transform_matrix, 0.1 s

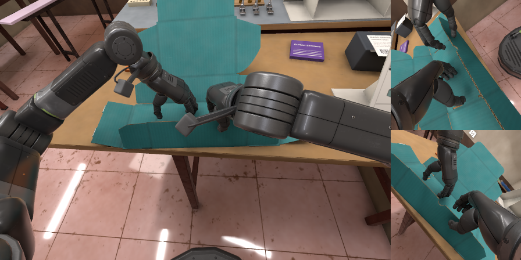R 467 110 847, 13 9 -99, 80 58 16, 33, tips 15 25 124, 21 73 125, 4 73 126, -12 74 122, -27 76 109. L 475 241 805, -7 19 -98, -34 92 20, 64, tips 15 -9 124, 21 -89 125, 4 -87 126, -12 -86 121, -28 -87 109. Base. Head 21 41. Camera 186 32 1203, 53 27 -80, 35 -93 -8
right matrix: -0.587 0.799 0.133 0.467 0.810 0.580 0.093 0.110 -0.003 0.162 -0.987 0.847; gripper: 0.033; thumb: 0.015 0.025 0.124; index: 0.021 0.073 0.125; middle: 0.004 0.073 0.126; ring: -0.012 0.074 0.122; little: -0.027 0.076 0.109
left matrix: -0.939 -0.338 -0.065 0.475 -0.344 0.920 0.186 0.241 -0.003 0.197 -0.980 0.805; gripper: 0.064; thumb: 0.015 -0.009 0.124; index: 0.021 -0.089 0.125; middle: 0.004 -0.087 0.126; ring: -0.012 -0.086 0.121; little: -0.028 -0.087 0.109
base: 0.000 0.000 0.000
head: 0.368 0.716

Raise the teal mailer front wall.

right matrix: -0.601 0.773 0.204 0.439 0.799 0.584 0.141 0.104 -0.010 0.247 -0.969 0.852; gripper: 0.029; thumb: 0.016 0.029 0.123
left matrix: -0.941 -0.330 -0.081 0.472 -0.340 0.917 0.209 0.242 0.005 0.225 -0.974 0.797; gripper: 0.066; thumb: 0.015 -0.008 0.125; index: 0.022 -0.093 0.125; middle: 0.005 -0.086 0.127
head: 0.365 0.717
